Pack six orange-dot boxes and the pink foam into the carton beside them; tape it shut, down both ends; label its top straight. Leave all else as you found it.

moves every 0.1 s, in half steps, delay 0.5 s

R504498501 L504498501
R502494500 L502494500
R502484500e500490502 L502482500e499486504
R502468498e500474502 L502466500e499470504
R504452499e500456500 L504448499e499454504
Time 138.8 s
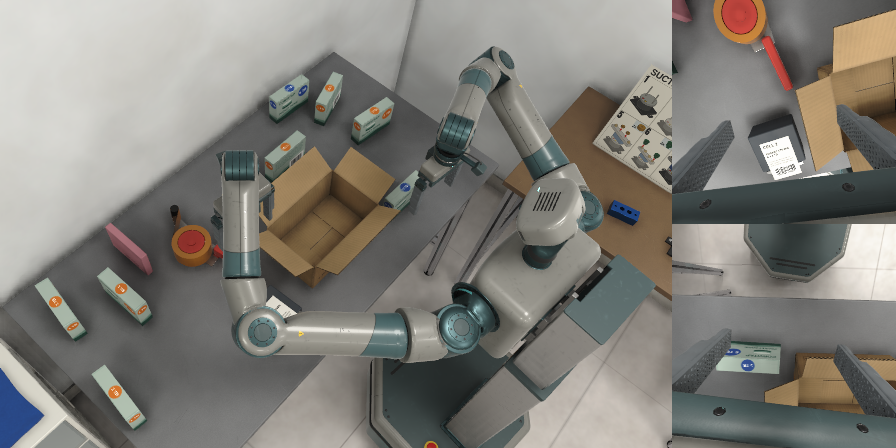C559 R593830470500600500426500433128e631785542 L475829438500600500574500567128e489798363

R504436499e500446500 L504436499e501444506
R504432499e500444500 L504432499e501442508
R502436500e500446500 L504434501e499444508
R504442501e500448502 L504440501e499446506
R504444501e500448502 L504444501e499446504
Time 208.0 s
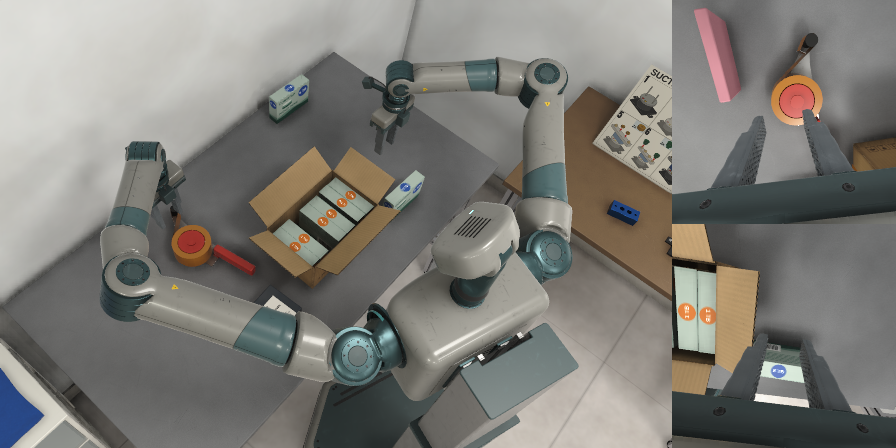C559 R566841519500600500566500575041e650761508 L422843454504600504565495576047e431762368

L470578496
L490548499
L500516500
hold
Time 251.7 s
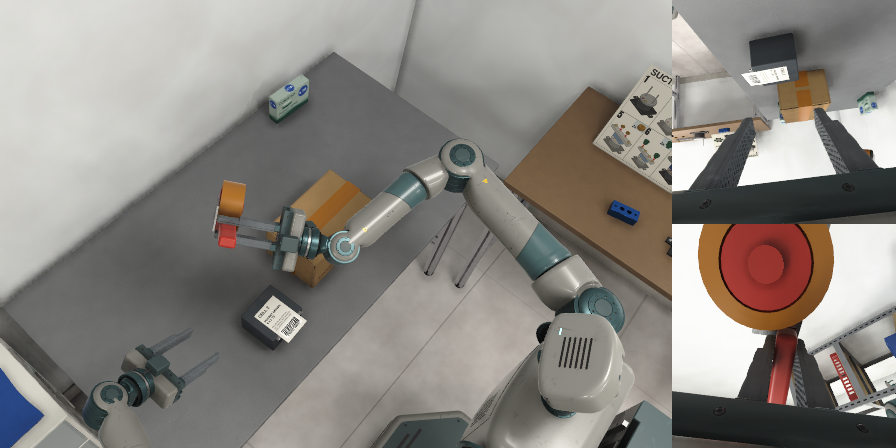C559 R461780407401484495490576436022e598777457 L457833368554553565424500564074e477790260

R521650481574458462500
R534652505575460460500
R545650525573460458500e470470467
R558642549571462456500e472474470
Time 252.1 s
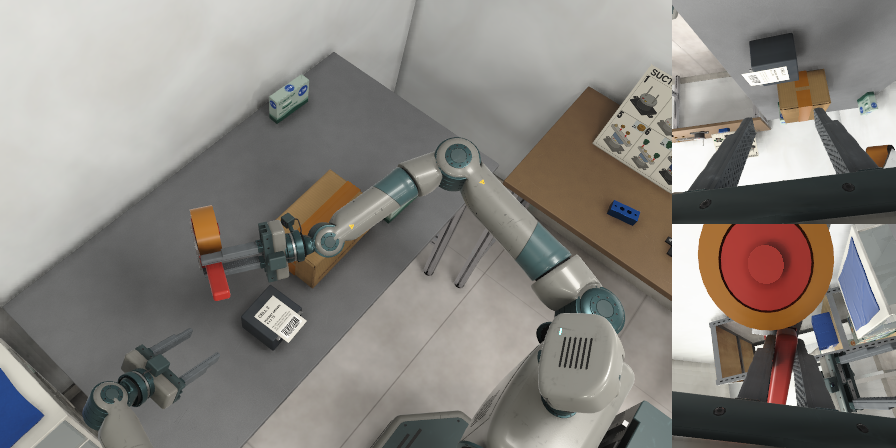C559 R457794394405503468514593466022e595773455 L457833367555553565424500564074e477790260

R569634569569464454500e472478470
R580618588567466453500e476474470
R587602600566466451500e475474466
R595580611562468450500e473470464
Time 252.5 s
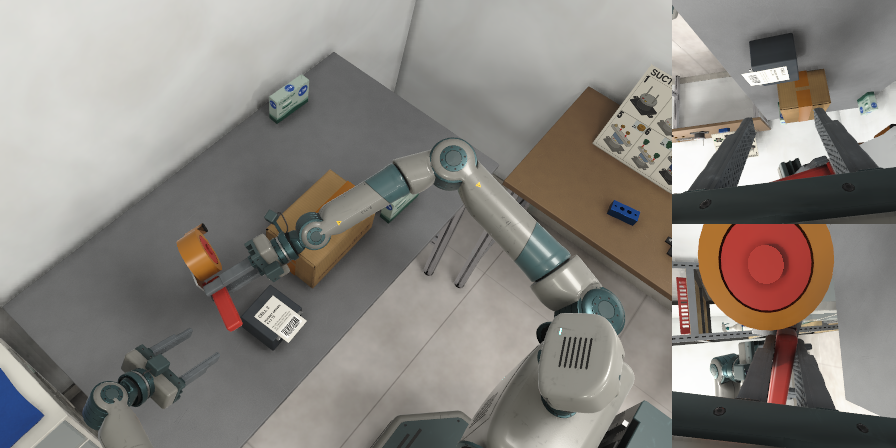C559 R459818390419537454537592510022e591767450 L457833367555553565424500564074e477790260

R600562618558470450500e473472464
R603540622554472449500e477476466
R607522627552474449500e481488475
R609502627548476448500e484500484
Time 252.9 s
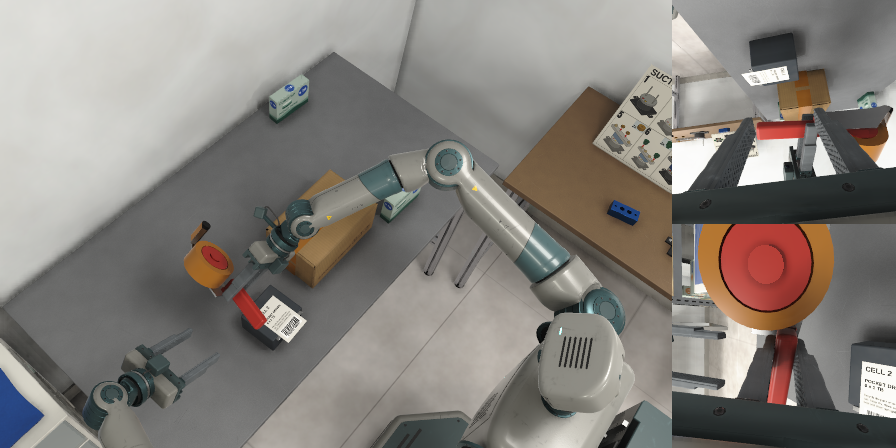C559 R471842403446575462553565555022e587762445 L457833368555553565424500564074e477790260

R605490623543480452500e487506490
R576486586529486466500e489508492
R545488549517492480500e491508493
Re491506493
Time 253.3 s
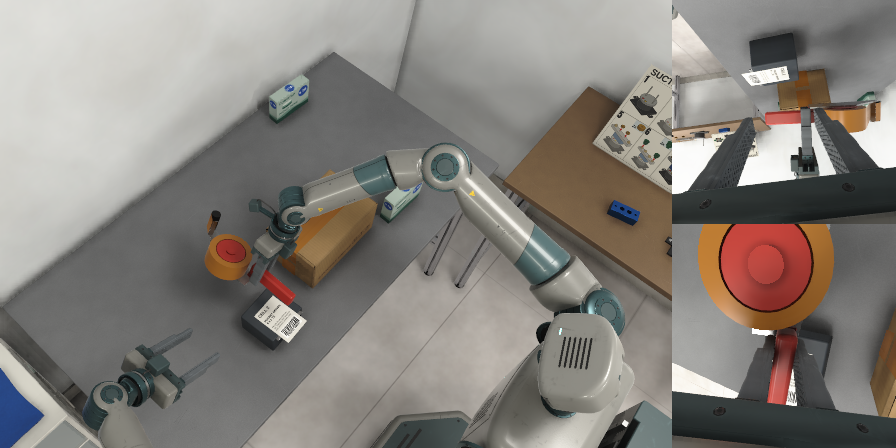C559 R487851422476595482555529578022e584757440 L457833367555553565424500564074e477790260

hold
R502496498502500502500
hold
hold
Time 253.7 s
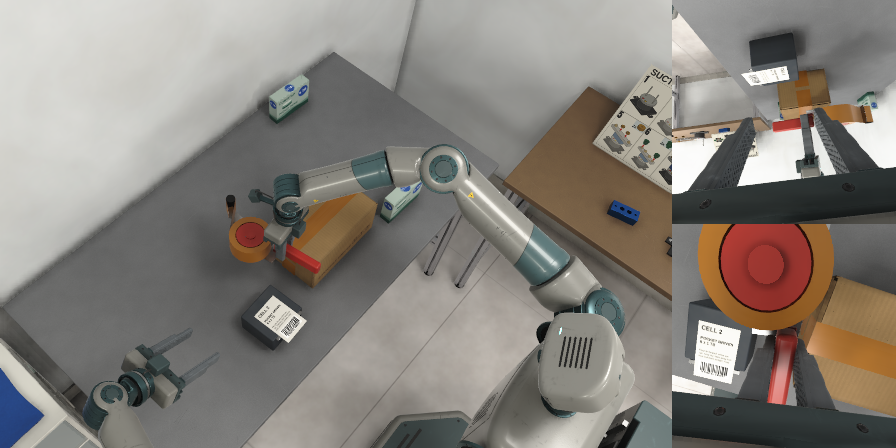C559 R499851437498600499551502586022e583757439 L457833368555553565424500564074e477790260

hold
hold
hold
R502496500
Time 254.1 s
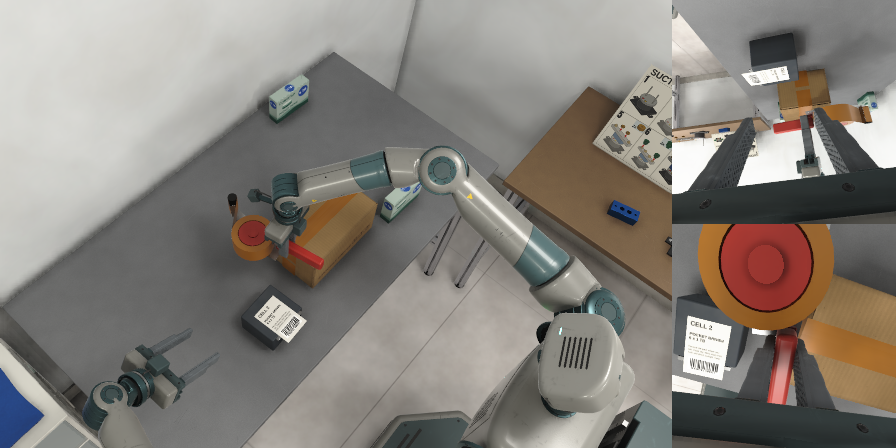C559 R500850438501600501551499586022e582757439 L457833367555553565424500564074e477790260

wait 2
B502501500
B509503500
R502496500 B519507500
B529511500
R495502503500500502500 B537515500
R498500502 B544517499
B547518499
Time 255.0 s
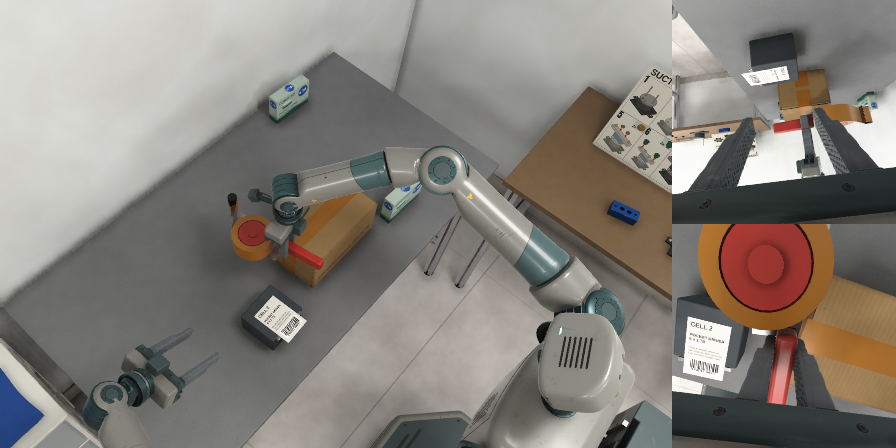C559 R500850438500600501551499586022e582757439 L457832368554553565424500564074e477790260

B548518500
R506492501499500504500 B547518500
R504492499 B544517499
B538515499
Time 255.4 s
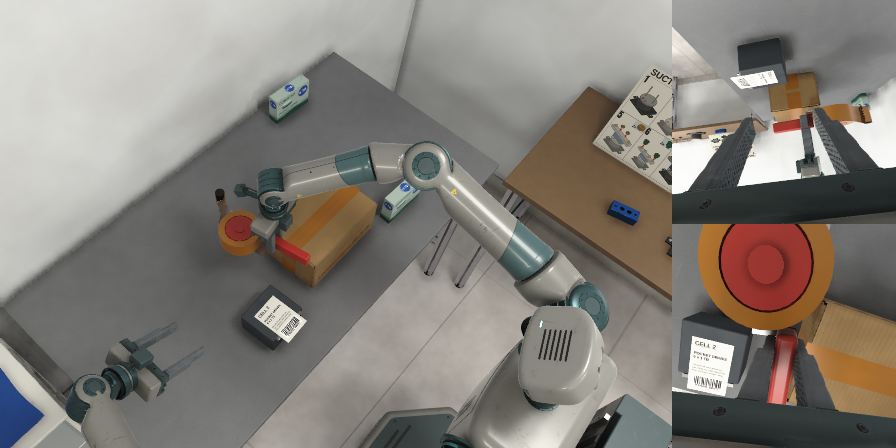C559 R489851442500600501551499586022e571758442 L446833371554553565423500564074e466791264

B530512500
B520508500
B510504500
R508492499501500504500
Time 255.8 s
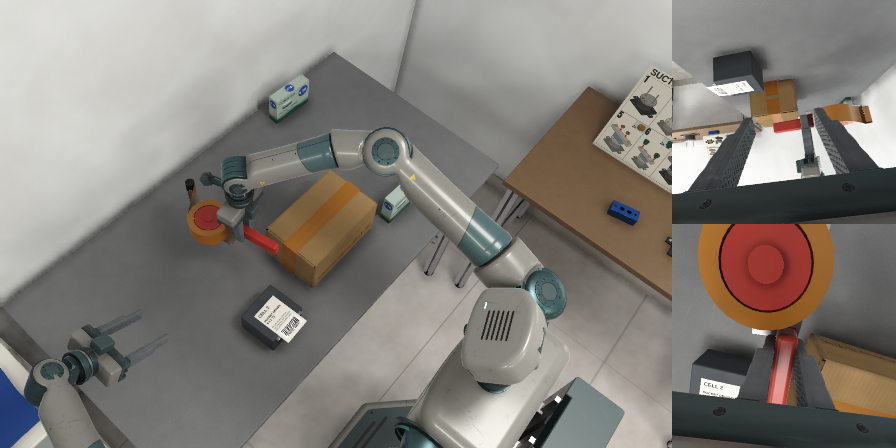C559 R469851450500600500551500586022e552757450 L425833379555553565424500565074e446790271

hold
hold
hold
hold
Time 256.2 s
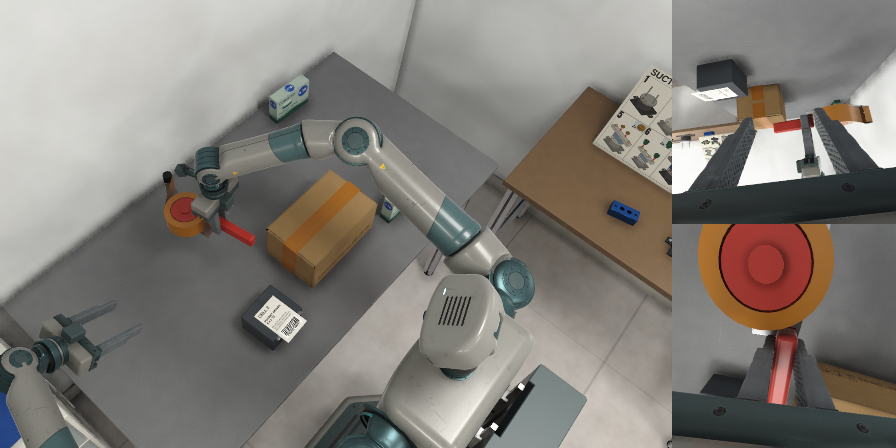C559 R456851454500600500551500586022e539757455 L412833383555553564424500565074e433790275

hold
hold
hold
hold
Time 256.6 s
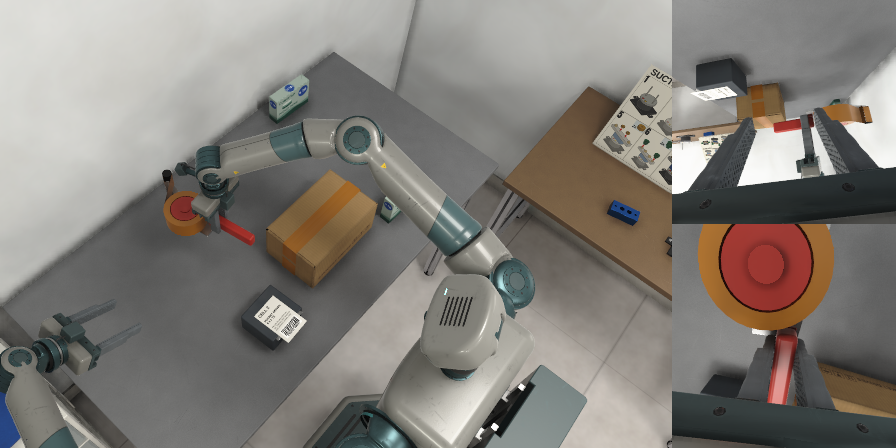C559 R456850454499600500551500586022e538757455 L412832383555553565424500565074e432790275

hold
R503536496
R503574494e484566510
R503608492502500502500e480586509
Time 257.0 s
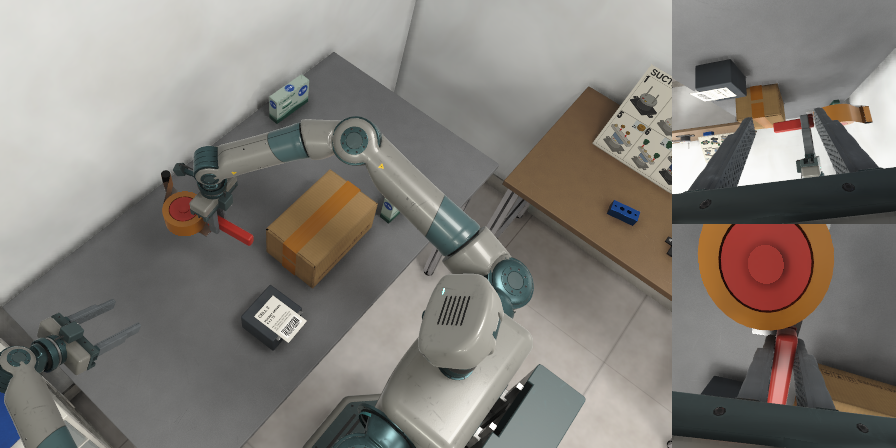C559 R455851454499600500551500586022e538757455 L412833384555553565424500565074e432790276

R501614494
R501614496
R503610496
R502608498
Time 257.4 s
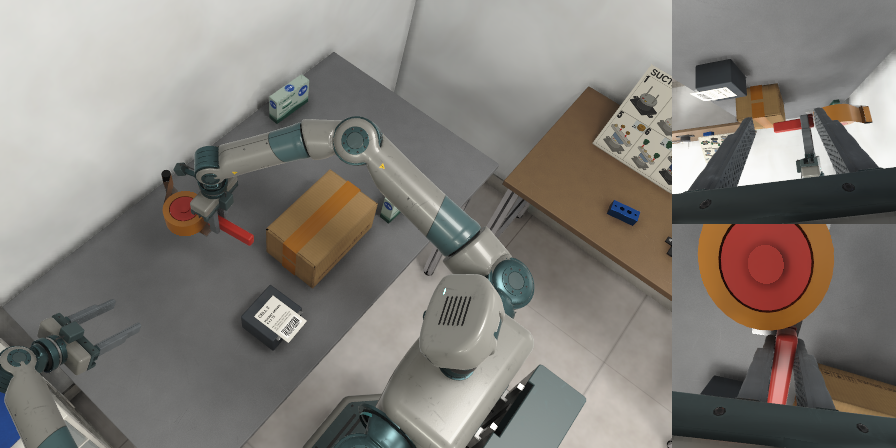C559 R455852454499600500551500586022e538757455 L412833383555553565424500565074e432790276

R504602501
R504584501e491584495 Le498504514
R504564501
R502536500
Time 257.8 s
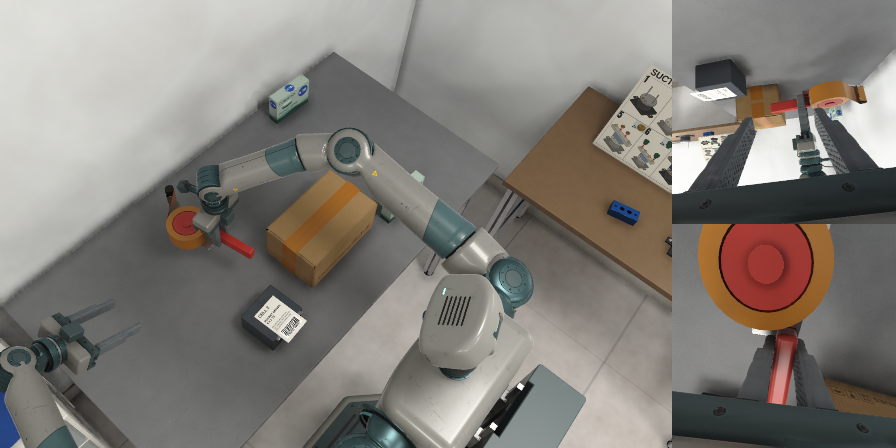C559 R455870454500600500551500586022e536770456 L412833384555553565424500565074e432790276

R502518500500498502515
hold
hold
hold
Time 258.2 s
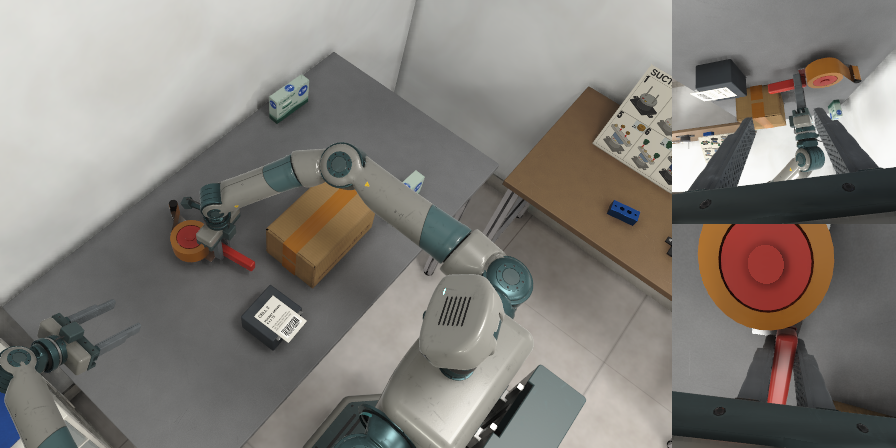C559 R455889453500600501551500586022e533785456 L412833383555553565424500565074e432790276

R504494501
R504464501
R504426501
R504394501
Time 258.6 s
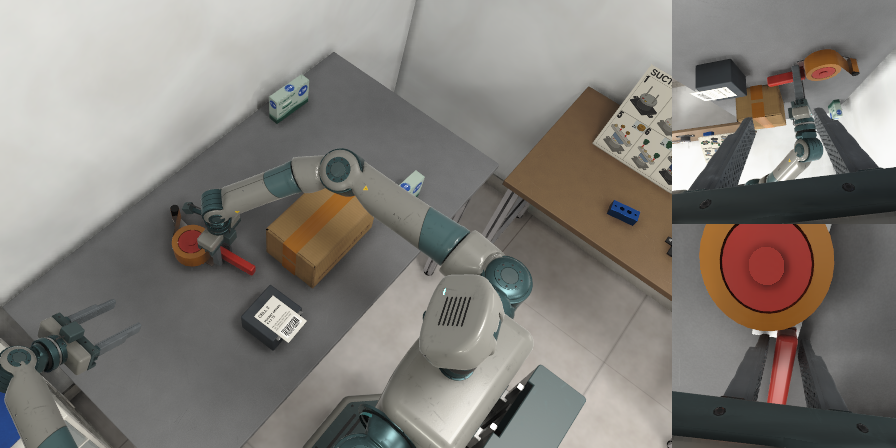C559 R455892453499600500550500586037e533787456 L412832383555553565424500565074e432790276

R504376499
R504368499
R502364498
R504362501
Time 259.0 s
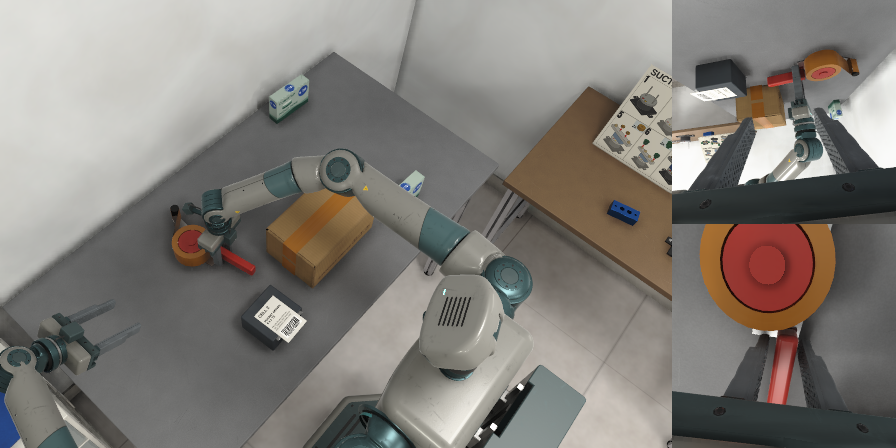C559 R455890453499600500550500587037e534784456 L412833384555553565424500565074e432791276

R504366499
R504402499
R504444499
hold
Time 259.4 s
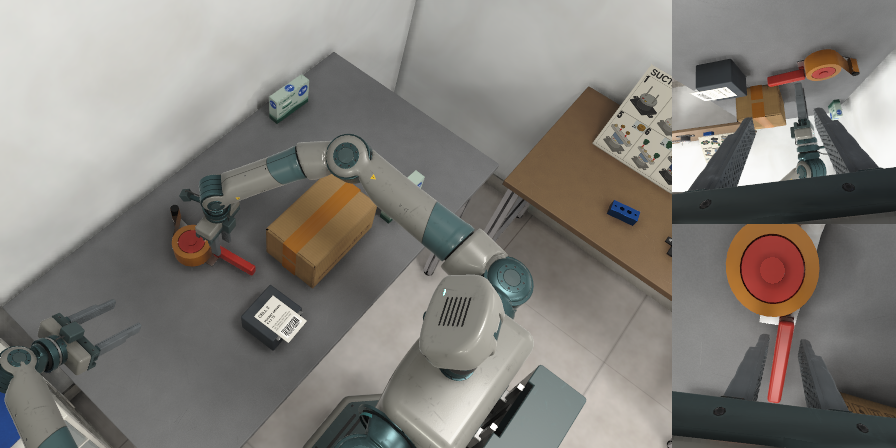C559 R455874453499600501550500587037e536775458 L412832383555553565424500565074e432791276

hold
hold
hold
B497498500
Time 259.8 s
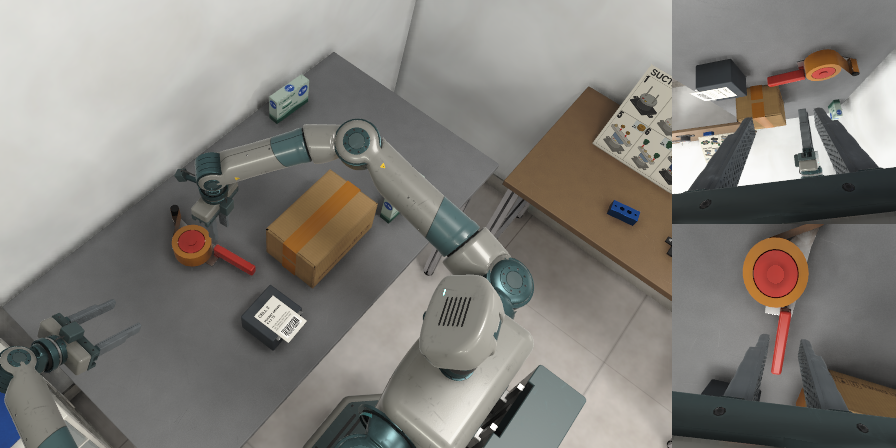C559 R455852453498600501550500587037e540762458 L412832383555553565424500565074e432791276

B488493501
B474486501
B461478501
B453473502
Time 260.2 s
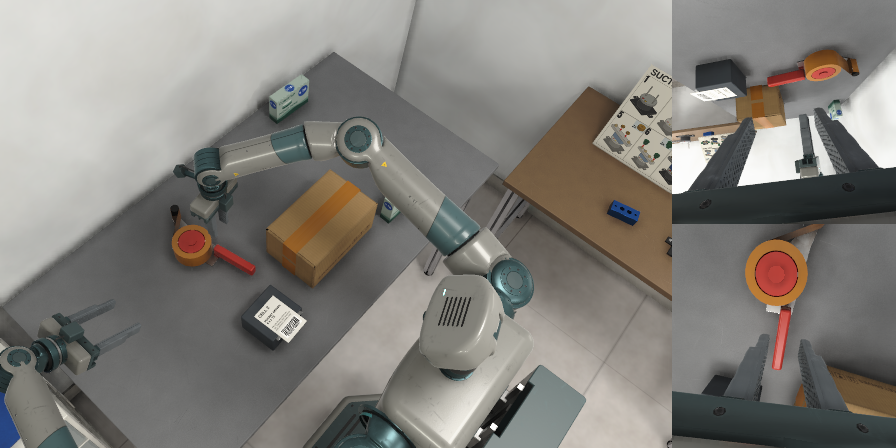C559 R455851453499600500550500587037e539762458 L412833384555553565424500565074e432791276

B448470502
B448471502
B452473502
B461478502
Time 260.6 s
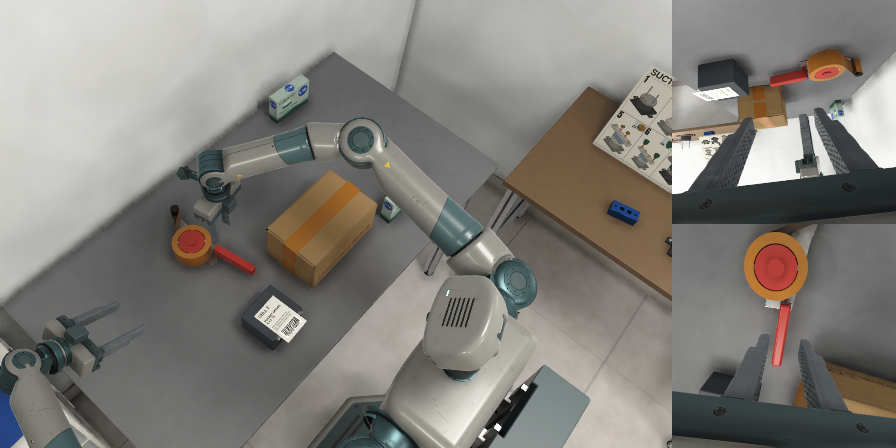C559 R462852452500600500550500587037e550761456 L418834382555553565424500565074e442790273

B472484501
B486492500
hold
hold
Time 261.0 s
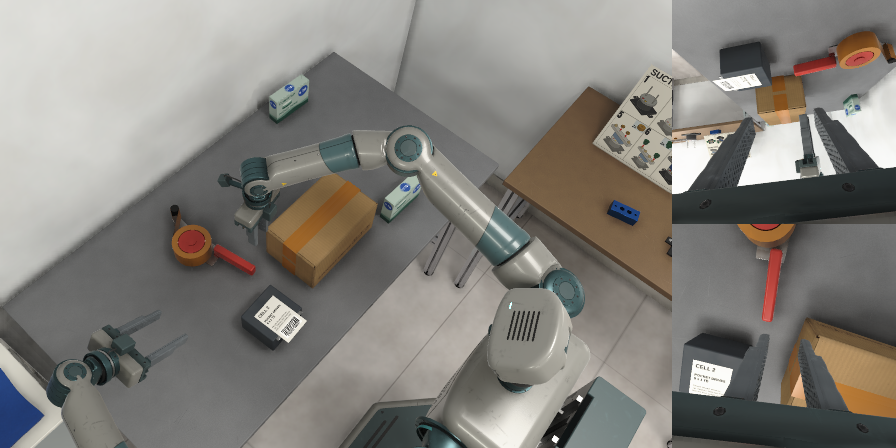C559 R484850447499600500550500587037e568762453 L441832377554553565423500564074e461790269

hold
hold
hold
hold
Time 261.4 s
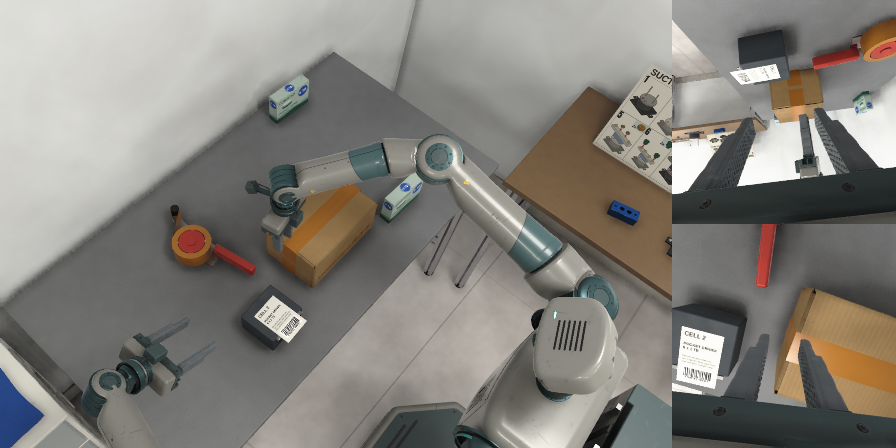C559 R498850444499600500549500587037e581762449 L455832374554553565423500564074e475791267

hold
hold
hold
hold
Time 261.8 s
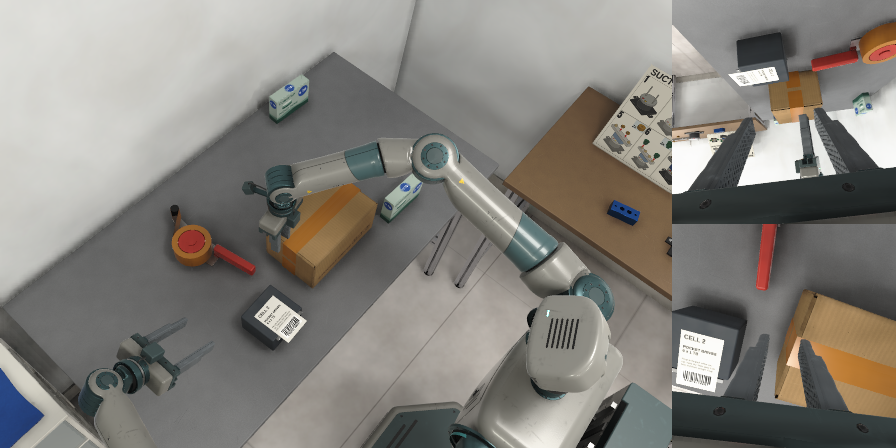C559 R497851444499600500549500587037e581762450 L454833374554553565423500564074e475790266

hold
hold
hold
R509504483508488501500
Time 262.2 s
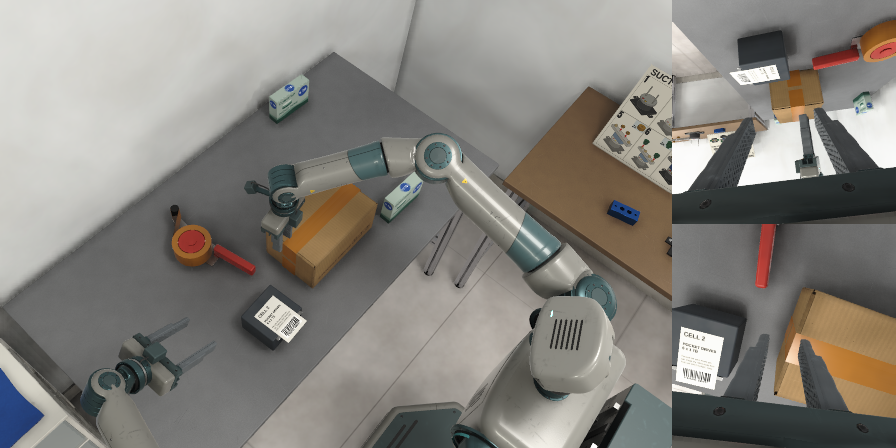C559 R497851444499600500549500587037e581762450 L454833374554553565423500564074e475791266

R517512466518476505500
R523516451523464505500
R526516445527460506500
R524516445527460506500
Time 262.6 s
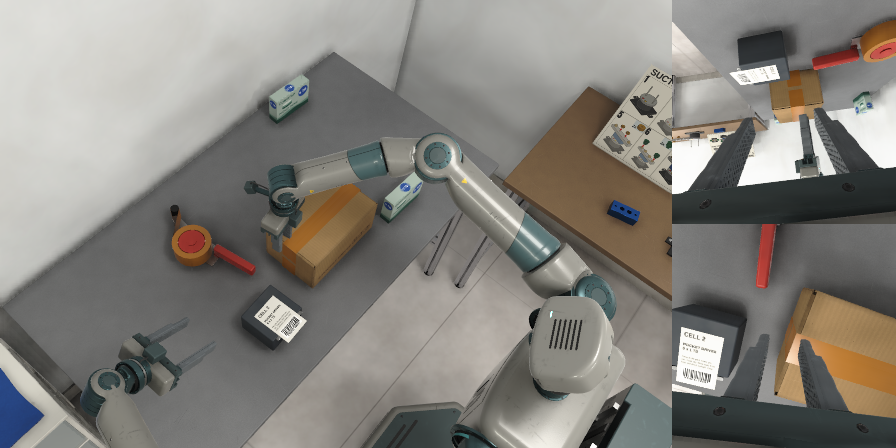C559 R497851444499600500549500587037e581762450 L454832374554553565423500564074e475790266

R522516445528460504500
R522518445528460504500
R522516445528460504497
R523516443527460506500
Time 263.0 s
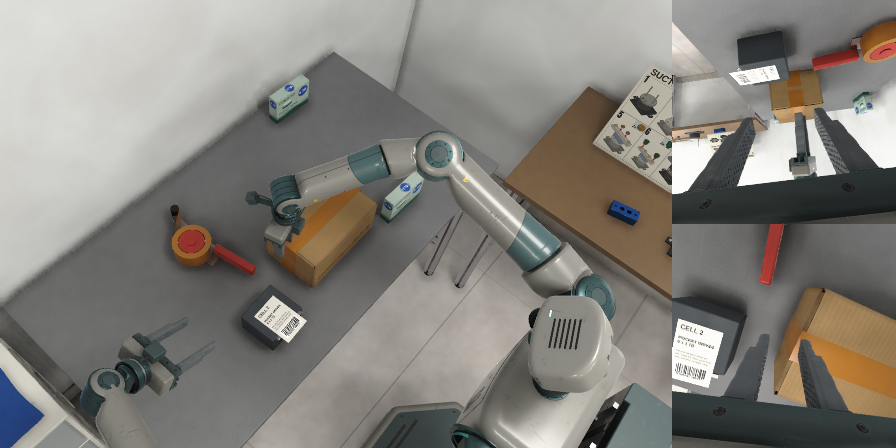C559 R499852440497600507540495591037e582759449 L454833374554553565423500564074e475791266

R522514445527460506500
R523516443525460506500
R522516445527460506500
R521516442528460504500e470496455
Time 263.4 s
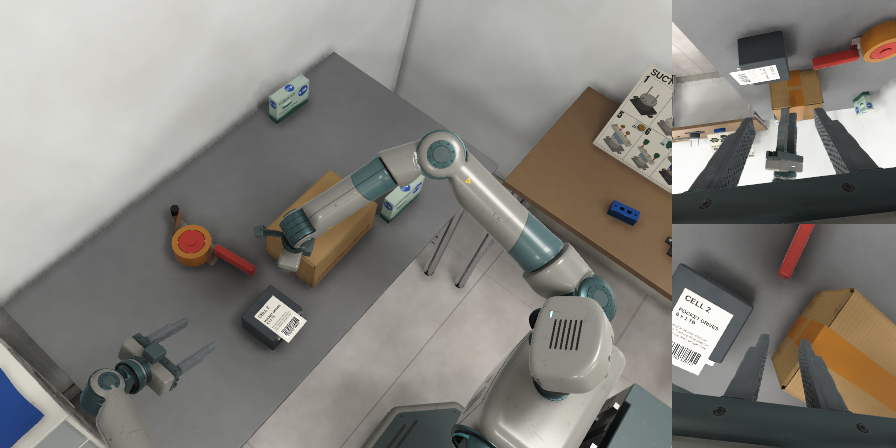C559 R502855432491597521520481596037e580753445 L454833374554553565423500564074e475791266

R521516442528460504500e468500455
R521514440528460504500e469514463
R521514440527460506497e470524471
R519514440527460506500e468530469
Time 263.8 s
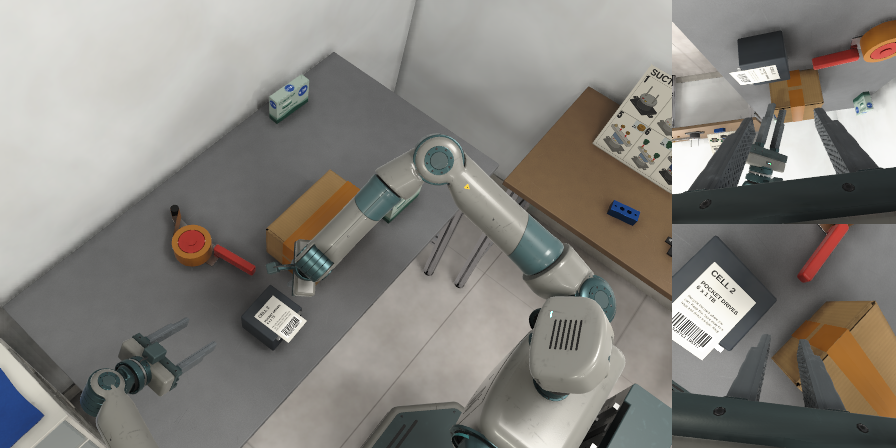C559 R505858421480592534497464593034e576747437 L454832374554553565423500564074e475791266

R519516440527460506500e466536469
R519516440527460506500e468544473
R519514438527460506500e467554477
R519514438527460506500e469560479
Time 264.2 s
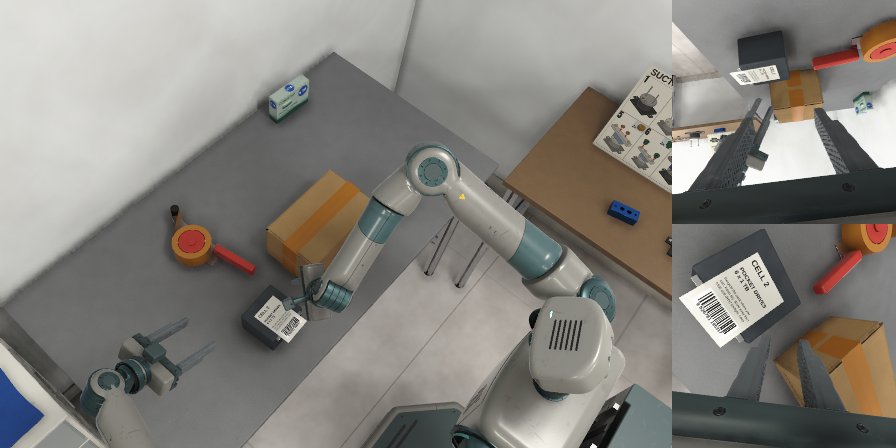C559 R508861412469585543478450584034e572748430 L454832374554553565423500564074e475791267

R519514436527460506500e469562479
R519514436527460506500e469568475
R517512438525462506500e472566474
R515508456520472505500e480550483
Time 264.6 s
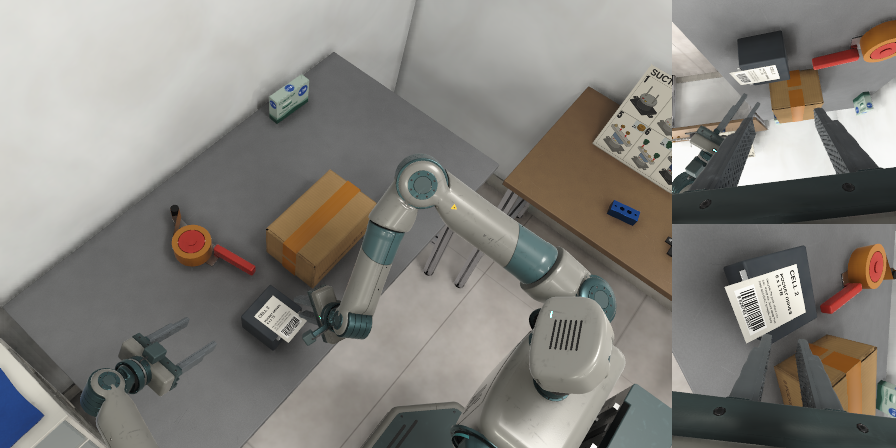C559 R511864404458578546464439570031e568752427 L454833374554553565423500564074e475791267

R510504475
hold
hold
hold
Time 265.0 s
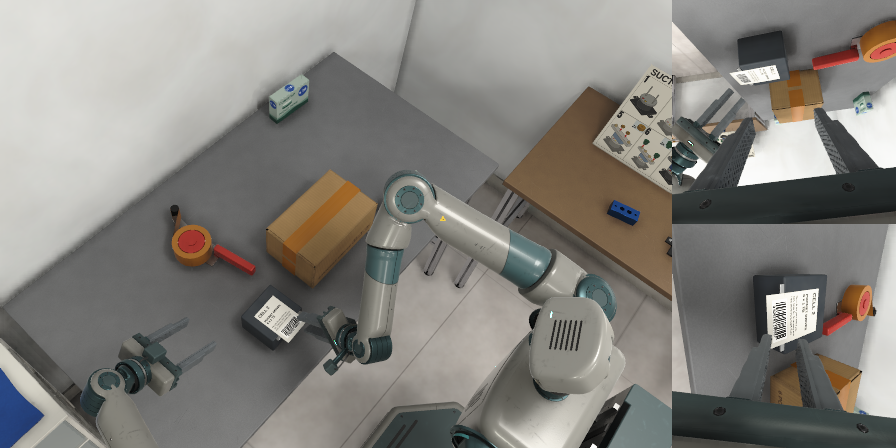C559 R513866394445570547452428551031e563761423 L454833374554553565423500564074e475791267

hold
R484516512e506538527
R468534526e509560536
R459546534500502500500
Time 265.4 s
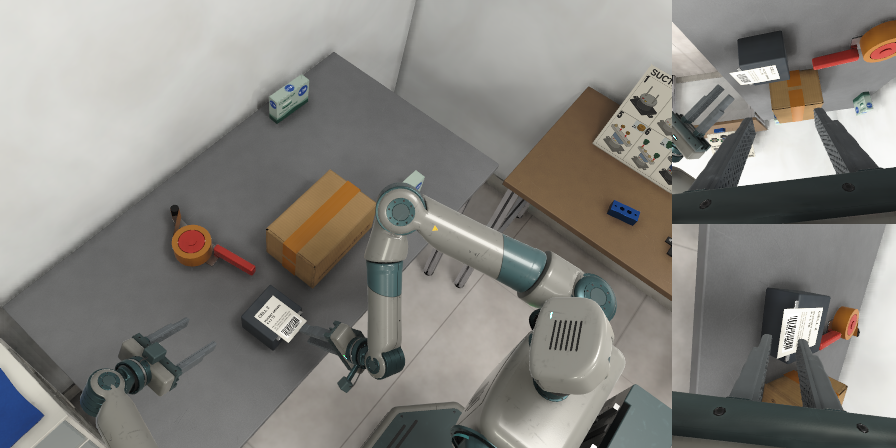C559 R515867388438564545448424539031e560767421 L454833374554553565423500564074e475791267

R461544535
R472528522
hold
R497502504
hold
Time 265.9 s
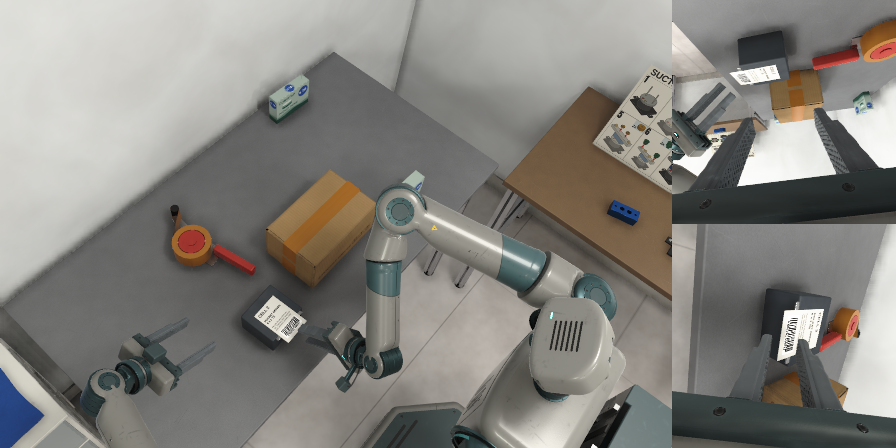C559 R512871390439564546448424539031e561774425 L454833374554553565423500564074e475791267

hold
R502498500500500500469
hold
hold
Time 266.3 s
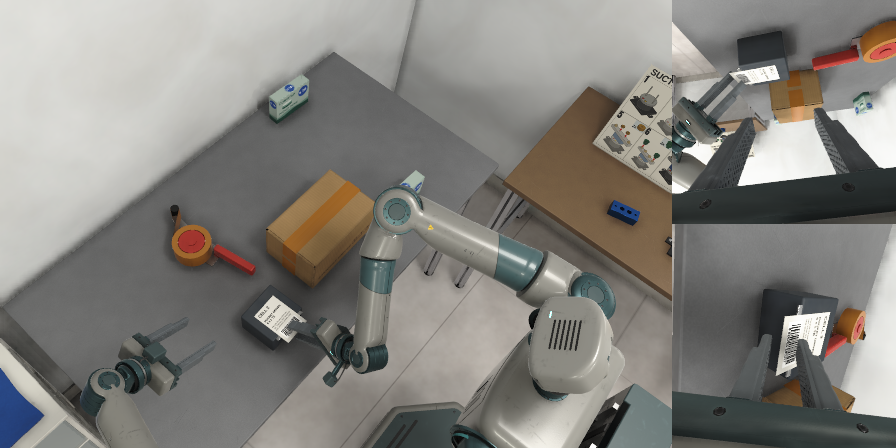C559 R507875394439564546448424539031e561777426 L454833374554553565423500564074e475791266

R502510500
R502510500
R502490500
R502464500
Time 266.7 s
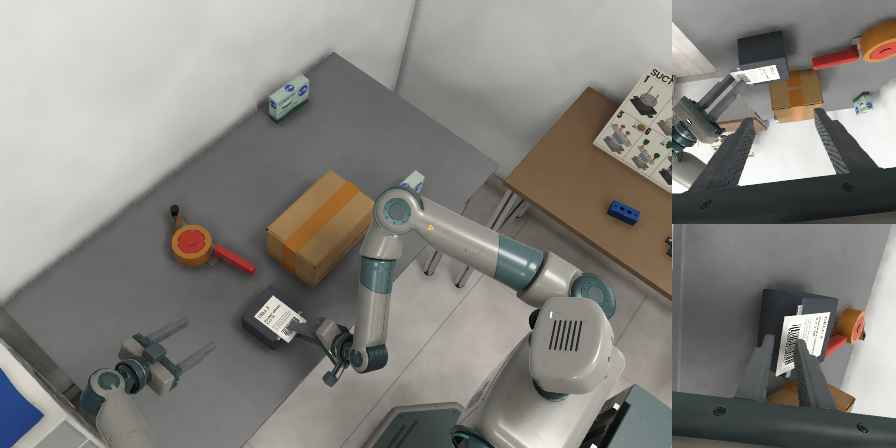C559 R507875394439564546449424539010e562777426 L454832374554553565423500564074e475791267

R500426502
R502396500e526408518
R506362501e534386515
R504350511e544380519
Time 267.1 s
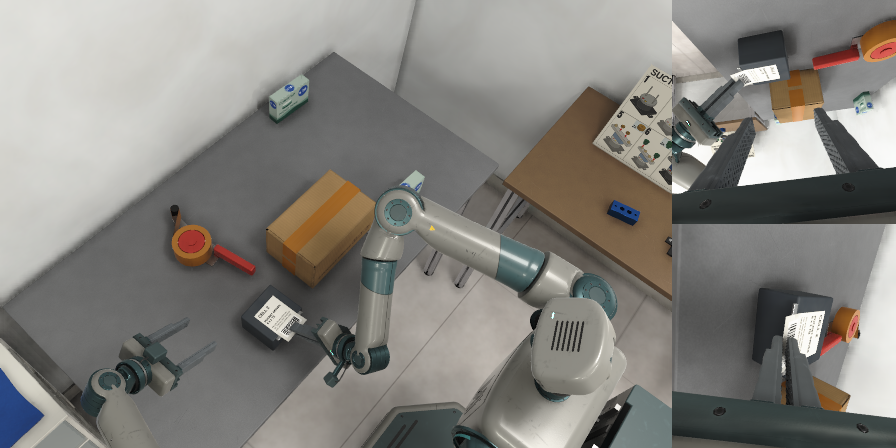C559 R507874394438562547450422538005e561776426 L454832374554553565423500564074e475791267

R510360532e559390537
R515376561e575402555
R527408595500502500500
R537438621
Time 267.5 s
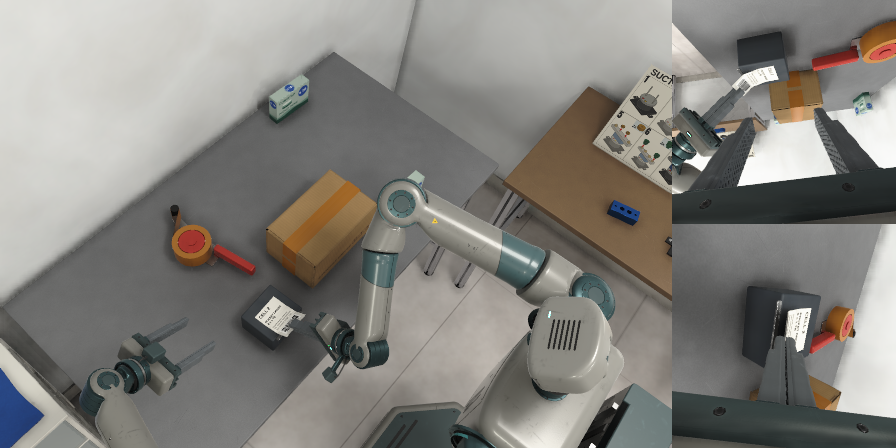C559 R506865394438564546449423538000e563769427 L454833374554553565423500564074e475791267

R545468636500504500500e599476599
R548484642e605490600
R548494644500504500500e607494595
R548498642e612504591
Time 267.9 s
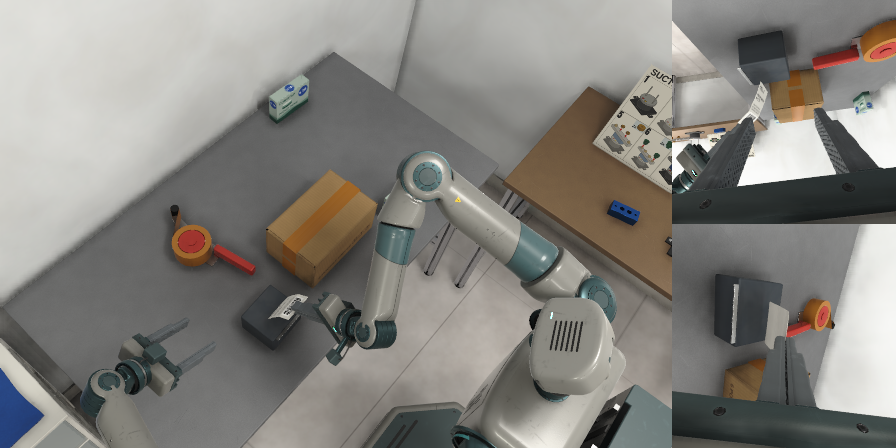C559 R508841400439564546448424539000e576747436 L454833374554553565423500564074e475791267

R548498644502504500500e615506585
R550498643e621528588
R550498645500504500500e632548592
R550500645500504500500e640570593
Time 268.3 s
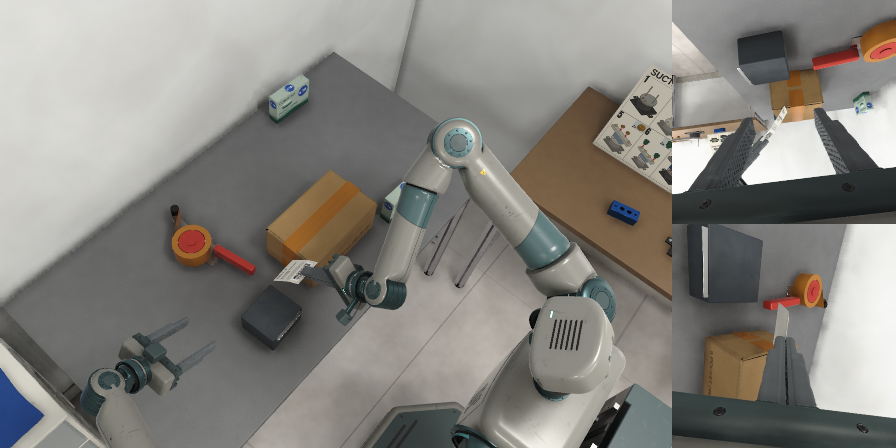C559 R513835418440565547449424539000e588744448 L454832374554553565423500564074e475790267

R549500647
R547500638e629558561
R536498600e592540538
R522498556
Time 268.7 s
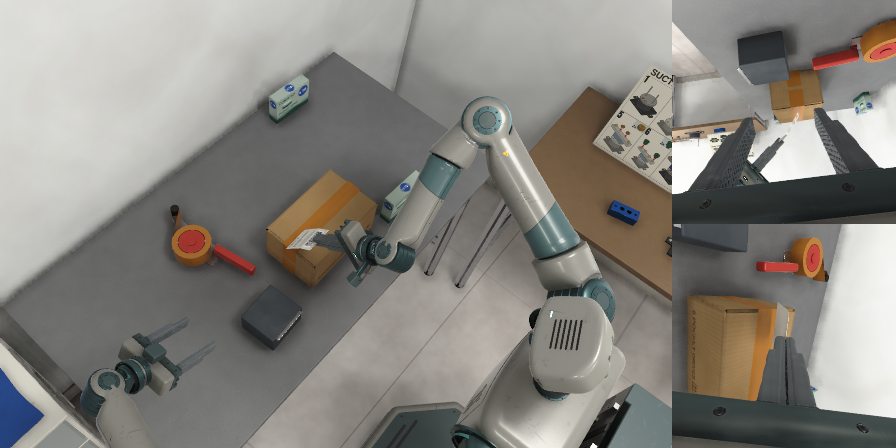C559 R520835441440564548450423540000e606744463 L454833374554553565423500564074e475791266

R509498520500502500500
hold
hold
hold
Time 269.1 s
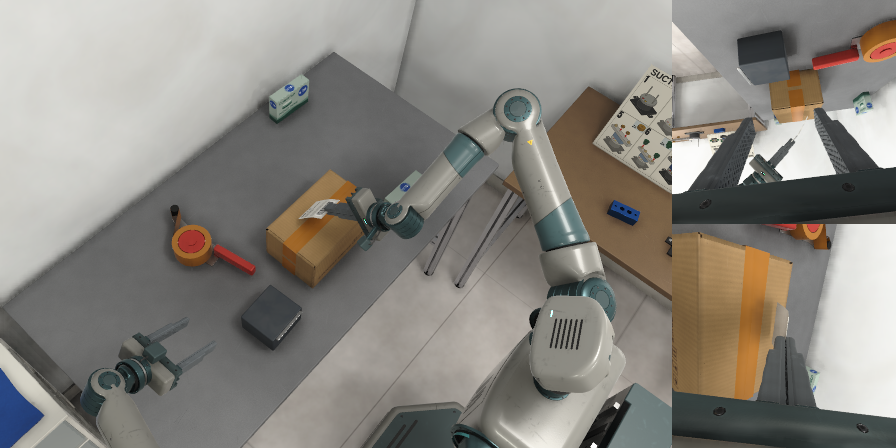C559 R528835467441565549450424541000e633755478 L454832374554553565423500564074e475791266

R513526492502500502500
R521552483
R525570479
R523570481500500502500
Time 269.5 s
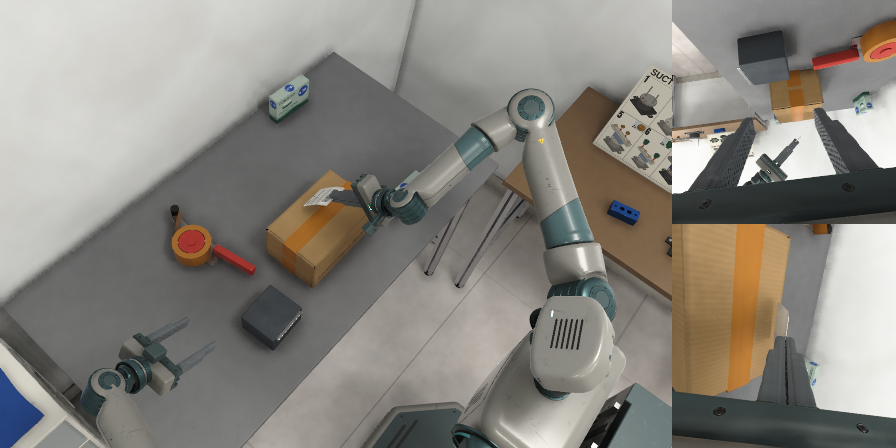C559 R529835472442565549450424541000e635756479 L454832374554553565423500564074e475791266

R523566483
R523564483e498570512
R520560485e497568510
R518556486
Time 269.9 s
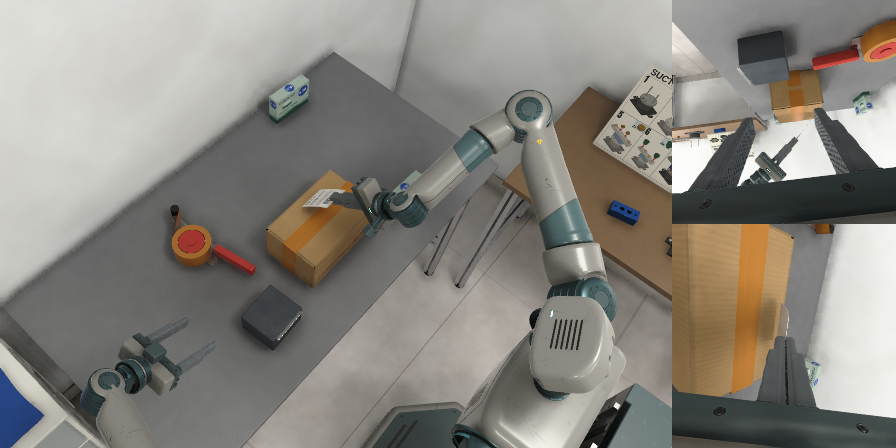C559 R530838471441564549451423541000e635759479 L454832374554553565423500564074e475791266

R514538490
R509522493500500500512
R507508495
R504500499
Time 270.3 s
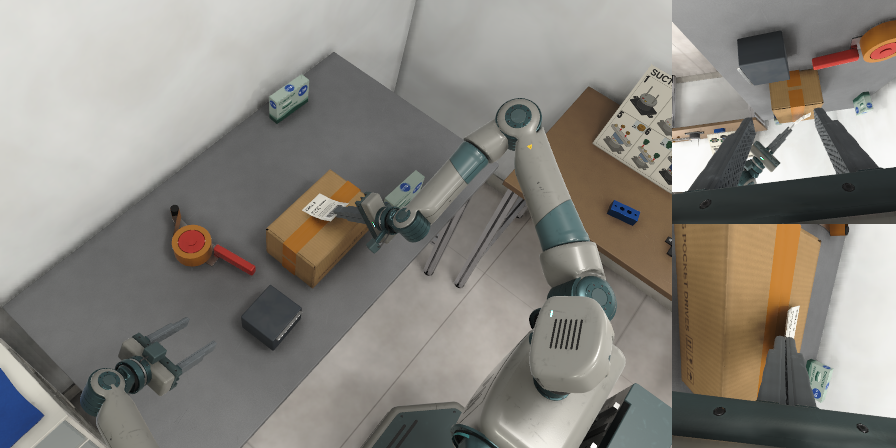C559 R534851467441564549451423541000e634771482 L454833374554553565423500564074e475791266

hold
R507494497
R523486483496500497500
R539476469493500493511
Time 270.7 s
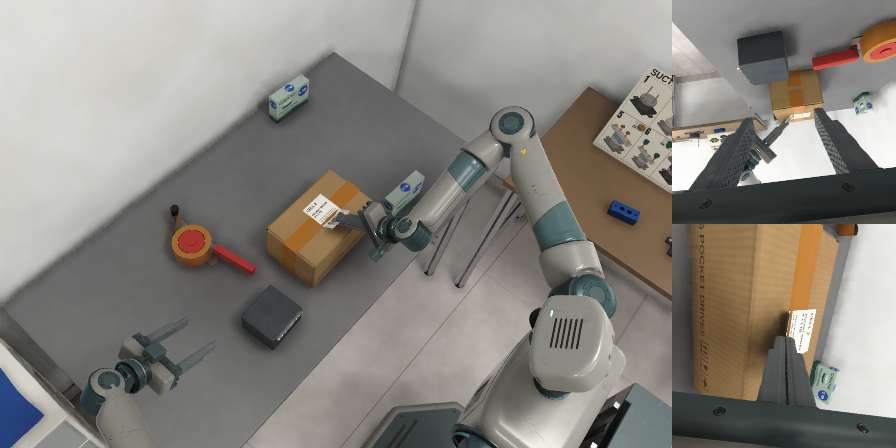C559 R536857466441563550452422541012e633776482 L454833374554553565423500564074e475791266

R532468476486500484500
R513464492478500472520
R490462511473500466500e490414482
R479464519469500463509e479412477
